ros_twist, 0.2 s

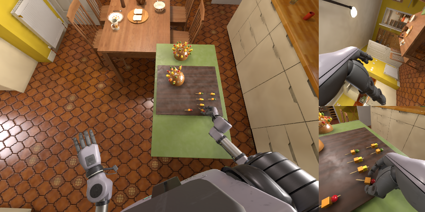R 300 -432 23, 45 36 -82, 40 -90 -17, 15, tips 15 25 124, 22 67 126, 5 44 73, -11 41 64, -27 38 59. L 331 315 261, 68 42 -61, -73 29 -62, 96, tips 15 12 123, 26 -105 124, 5 -106 125, -16 -106 122, -40 -102 103. Base. Camera 209 -18 840, 29 -11 -95, -35 -94 0

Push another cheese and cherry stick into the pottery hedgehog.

right_twist: {linear: {x: -0.015, y: -0.014, z: 0.051}, angular: {x: 0.00, y: 0.00, z: 0.00}}
right_gripper: {position: 0.016}
right_thumb: {thumb_x: 0.000, thumb_y: 0.000, thumb_z: 0.000}
right_index: {index_x: 0.000, index_y: 0.000, index_z: 0.000}
right_middle: {middle_x: 0.000, middle_y: 0.000, middle_z: 0.000}
right_ring: {ring_x: 0.000, ring_y: -0.002, ring_z: 0.005}
right_little: {little_x: 0.000, little_y: -0.001, little_z: 0.005}
left_twist: {linear: {x: 0.000, y: 0.000, z: 0.000}, angular: {x: 0.00, y: 0.00, z: 0.00}}
left_gripper: {position: 0.096}
left_thumb: {thumb_x: 0.000, thumb_y: 0.000, thumb_z: 0.000}
left_index: {index_x: 0.000, index_y: 0.000, index_z: 0.000}
left_middle: {middle_x: 0.000, middle_y: 0.000, middle_z: 0.000}
left_ring: {ring_x: 0.000, ring_y: 0.000, ring_z: 0.000}
left_little: {little_x: 0.000, little_y: 0.000, little_z: 0.000}
cmd_vel: {linear: {x: 0.000, y: 0.000}, angular: {z: 0.00}}
